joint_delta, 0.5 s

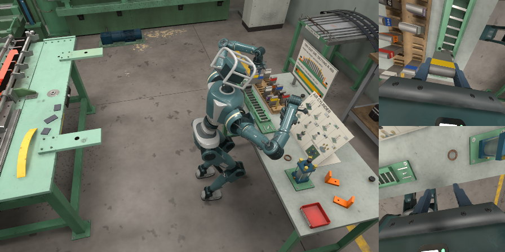R joints 154 73 -115 120 -55 113 -130, 291 -321 1091, -1 0 -100, 0 -100 0, 54. L joints 137 60 -110 119 -60 99 -33, 348 255 1048, 1 1 -100, -100 -1 -1, 50. Torso joints 305. Base. Camera -487 -1217 2229, 14 67 -73, 98 -22 -1

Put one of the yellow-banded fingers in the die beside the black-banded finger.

R501502500502499500500500 L457529466611441421562490 B500500500
